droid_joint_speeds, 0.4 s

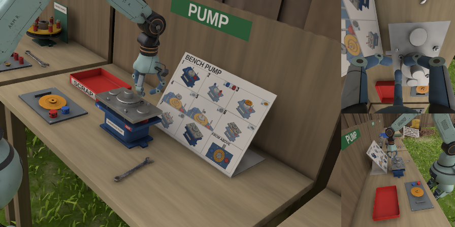R joints 13 24 94 2 54 -161, 497 -114 163, 1 0 -100, -85 53 -1, 28, tips 0 -22 133, 19 11 133, -19 11 133. Torso joints 287. Base. Camera -324 -1022 758, 64 60 -48, 73 -68 12

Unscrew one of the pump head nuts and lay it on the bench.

[0.00, 0.03, 0.01, 0.00, -0.03, 0.02, 0.80, 0.000, 0.000, 0.000, 0.000, 0.000, 0.000, 0.000, 0.000, 0.000, 0.000, 0.000, 0.000, 0.000]
